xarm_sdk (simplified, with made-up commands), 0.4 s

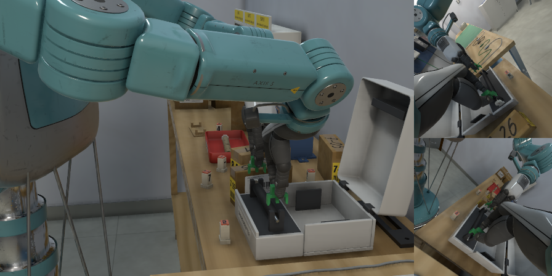R 505 -24 122, 0 0 -100, -35 93 0, 0, tips 16 36 124, 16 58 125, 7 45 63. L 457 99 122, 1 -1 -100, -38 92 -1, 1, tips 15 -35 124, 16 -56 125, 7 -45 63. Base. Camera 554 -715 422, -22 93 -30, 97 22 -2
right.set_servo_cartesian([504.7, -24.1, 122.4, 179.8, 0.0, -159.2])
right.set_gripper_position(1)
right.move_thumb(15.7, 36.3, 124.2)
right.move_index(16.0, 58.1, 125.2)
right.move_middle(6.9, 44.7, 62.5)
left.set_servo_cartesian([456.8, 99.3, 122.1, -179.3, 0.3, -157.6])
left.set_gripper_position(11)
left.move_thumb(15.2, -34.5, 123.8)
left.move_index(16.3, -56.2, 125.2)
left.move_middle(6.6, -45.2, 62.7)
base.move(0.0, 0.0, 0.0)

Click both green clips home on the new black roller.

right.set_servo_cartesian([504.9, -24.3, 103.4, 179.8, 0.0, -159.4])
right.set_gripper_position(0)
right.move_thumb(17.4, 47.9, 120.4)
right.move_index(18.0, 46.5, 121.0)
right.move_middle(6.9, 44.8, 62.5)
left.set_servo_cartesian([456.7, 98.4, 101.8, -179.0, 0.3, -156.9])
left.set_gripper_position(0)
left.move_thumb(16.3, -46.1, 120.1)
left.move_index(18.1, -45.3, 120.9)
left.move_middle(6.6, -45.2, 62.5)
base.move(0.0, 0.2, 0.0)
